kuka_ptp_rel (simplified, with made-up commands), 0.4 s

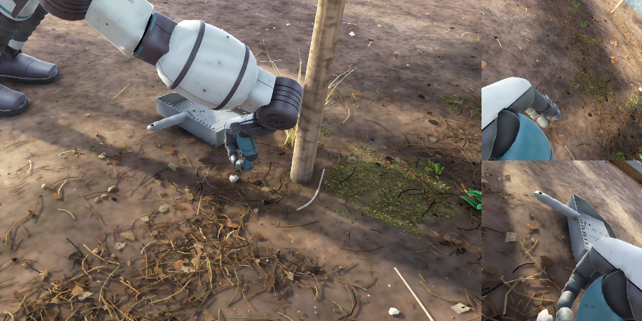R joints 85 29 -56 48 88 -79 -122, 747 -278 41, 1 -1 -100, -56 83 -1, 0, tips 24 49 134, 28 67 136, 9 54 93. L joints 41 8 10 119 27 -62 70, 761 236 359, 48 -74 -48, -67 -66 34, 119, tips 21 13 152, 30 -130 154, 6 -130 154. Torso joints 12. Camera 846 -1270 746, -8 82 -57, 99 14 7

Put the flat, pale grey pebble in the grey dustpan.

R: PTP_REL {A1 1.11, A2 -1.32, A3 -1.37, A4 -2.43, A5 -1.17, A6 -2.19, A7 -5.03}
R: GRIP(19.2)
R: SET_thumb({thumb_x 0.9, thumb_y -19.7, thumb_z 0.6})
R: SET_index({index_x -2.9, index_y 21.7, index_z -0.3})
